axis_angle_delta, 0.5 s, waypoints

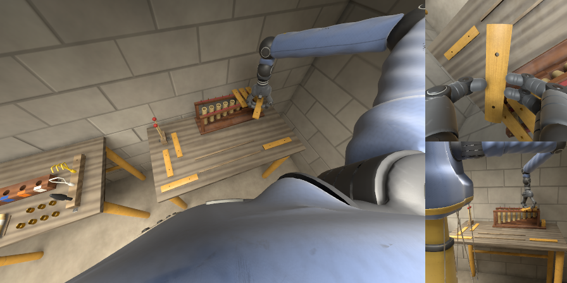R 701 -507 240, -8 -11 -99, 58 80 -13, 32, tips 0 -29 159, 15 26 159, -15 26 159. Base. Head -16 58. Camera 123 -29 928, 50 -14 -85, -28 -96 0

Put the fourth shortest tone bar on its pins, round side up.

position: 12.3 9.5 0.3; rotation: -0.05 0.01 1.00 33.2; gripper: 1.8; thumb: 0.0 1.2 -0.7; index: 0.0 -0.7 -0.3; middle: 0.0 -0.8 -0.3
base: 0.0 0.0 0.0
